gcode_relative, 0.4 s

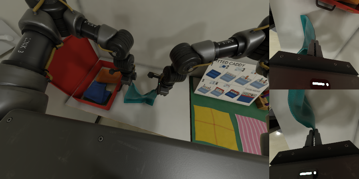R 436 -77 1007, 18 14 -97, 98 -2 18, 6. L 458 97 1017, 16 -8 -98, 98 -11 16, 3. Base. Head 10 58. Camera 118 12 1498, 52 9 -85, 17 -98 0

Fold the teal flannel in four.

T1 G91 G1 X31.2 Y-20.8 Z42.8 A-1.3 B-2.5 C-2.7 S7.1
T2 G91 G1 X30.2 Y-16.9 Z36.5 A1.0 B-3.4 C0.4 S0.8
